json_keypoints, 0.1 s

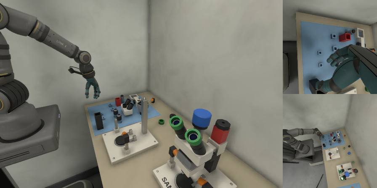R 354 114 948, -31 -35 -89, 70 55 -46, 49, tips 12 9 104, 18 70 105, 4 70 105. Base. Camera 304 -610 1284, 40 80 -44, 89 -45 -1
{"arm": {"points": [391.2, 155.2, 1053.8, 330.5, 94.6, 963.3, 378.1, 132.5, 931.8], "thumb": [12.4, 8.8, 104.3], "index": [17.9, 69.9, 105.4], "middle": [3.7, 70.0, 105.3]}, "base": [0.0, 0.0, 0.000]}

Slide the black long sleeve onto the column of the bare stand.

{"arm": {"points": [402.2, 129.7, 1047.1, 337.5, 72.4, 957.0, 375.5, 120.0, 925.6], "thumb": [12.5, 8.4, 104.3], "index": [17.9, 69.8, 105.4], "middle": [3.7, 70.2, 105.3]}, "base": [-0.1, 0.1, 0.000]}
